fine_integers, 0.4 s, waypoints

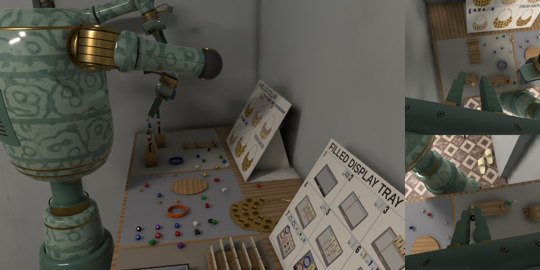R 362 -9 202, -41 29 -87, 59 81 0, 10. L 557 124 408, 19 -34 -92, -86 -50 0, 26. Base. Camera -505 -1140 591, 67 67 -32, 70 -71 -4
36201,-907,20230,-8158,-25048,-2149,1016,55712,12392,40791,25138,-14417,5044,2640,0,0,0

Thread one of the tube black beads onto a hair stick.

34657,164,19734,-8151,-25057,-2155,813,55698,12408,40796,25140,-14418,5046,2640,4,0,3
